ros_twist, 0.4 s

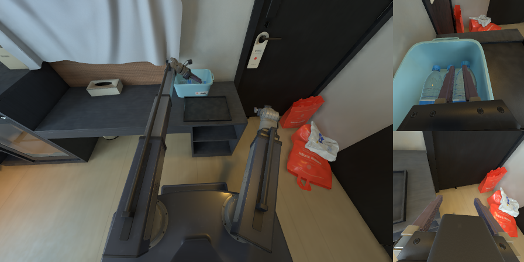R 592 -448 132, 73 -37 -57, -39 -92 10, 80. L 933 -77 123, 8 -79 -61, -100 -8 -3, 18. Camera 33 -4 720, 58 -3 -81, -5 -100 0

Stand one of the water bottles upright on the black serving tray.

right_twist: {linear: {x: 0.000, y: 0.000, z: 0.000}, angular: {x: 0.00, y: 0.00, z: 0.00}}
right_gripper: {position: 0.080}
left_twist: {linear: {x: -0.016, y: 0.173, z: 0.017}, angular: {x: -0.09, y: 0.06, z: -0.09}}
left_gripper: {position: 0.044}
